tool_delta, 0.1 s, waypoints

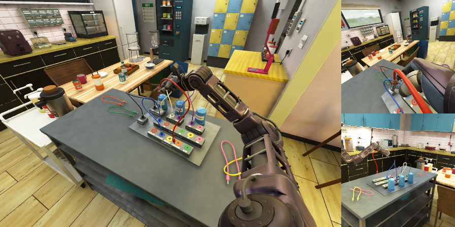R -44 281 525, -79 62 5, 6 0 100, 3, tips 13 28 104, 13 50 106, 6 38 53, -8 36 46, -19 35 43. Base. Head -37 38. Camera 595, 0 62 79, 100 0 0

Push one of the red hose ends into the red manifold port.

R500500500501500500497t503514495i502487495r500500501l500500500 B500500500 E499500
